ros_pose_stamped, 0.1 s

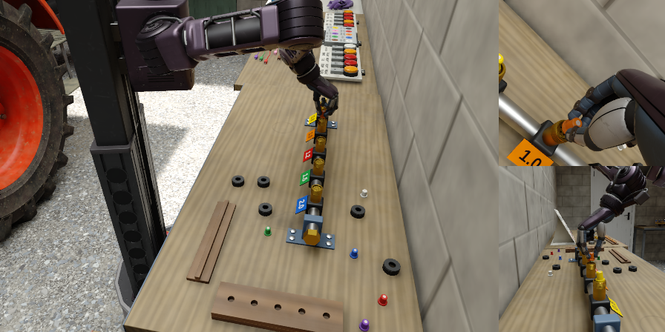R 488 -60 975, 0 0 -100, 98 -22 0, 5, tips 13 31 105, 20 50 106, 5 47 105, -8 35 50, -18 34 45. Base. Camera 189 -998 1495, 7 80 -60, 100 -9 0
pose: {position: {x: 0.4878, y: -0.0603, z: 0.9753}, orientation: {x: 0.781, y: 0.624, z: -0.002, w: 0.001}}
gripper: {position: 0.0049}
thumb: {thumb_x: 0.0127, thumb_y: 0.0309, thumb_z: 0.1052}
index: {index_x: 0.0199, index_y: 0.0497, index_z: 0.1059}
middle: {middle_x: 0.0049, middle_y: 0.0470, middle_z: 0.1053}
ring: {ring_x: -0.0082, ring_y: 0.0346, ring_z: 0.0501}
little: {little_x: -0.0177, little_y: 0.0338, little_z: 0.0454}
base: {forward: 0.0000, left: 0.0000, turn_left: 0.000}

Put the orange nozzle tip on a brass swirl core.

pose: {position: {x: 0.4887, y: -0.0608, z: 0.9662}, orientation: {x: 0.782, y: 0.624, z: -0.001, w: 0.001}}
gripper: {position: 0.0000}
thumb: {thumb_x: 0.0150, thumb_y: 0.0386, thumb_z: 0.1032}
index: {index_x: 0.0188, index_y: 0.0443, index_z: 0.1043}
middle: {middle_x: 0.0049, middle_y: 0.0456, middle_z: 0.1048}
ring: {ring_x: -0.0082, ring_y: 0.0347, ring_z: 0.0501}
little: {little_x: -0.0173, little_y: 0.0339, little_z: 0.0454}
base: {forward: -0.0001, left: 0.0001, turn_left: 0.000}
